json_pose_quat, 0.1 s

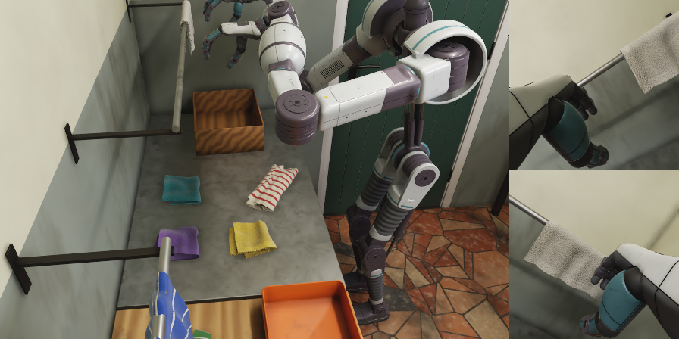R 647 -406 1330, 53 0 -85, 85 0 53, 64, tips 21 16 153, 30 100 155, 5 100 154. L 653 -92 1310, 50 2 -86, -86 -2 -50, 64, tips 21 -16 153, 30 -100 155, 6 -100 155. Base. Camera 666 1351 1913, -7 -79 -60, -100 10 -1
{"right": {"position": [0.647, -0.406, 1.330], "rotation": [0.195, 0.681, 0.679, 0.192], "gripper": 0.064, "thumb": [0.021, 0.016, 0.153], "index": [0.030, 0.100, 0.155], "middle": [0.005, 0.100, 0.154]}, "left": {"position": [0.653, -0.092, 1.310], "rotation": [0.188, -0.689, 0.676, -0.181], "gripper": 0.064, "thumb": [0.021, -0.016, 0.153], "index": [0.030, -0.100, 0.155], "middle": [0.006, -0.100, 0.155]}, "base": [0.000, 0.000, 0.000]}

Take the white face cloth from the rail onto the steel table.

{"right": {"position": [0.648, -0.418, 1.350], "rotation": [0.195, 0.681, 0.678, 0.198]}, "left": {"position": [0.656, -0.133, 1.336], "rotation": [0.190, -0.689, 0.675, -0.183], "middle": [0.006, -0.099, 0.155]}}
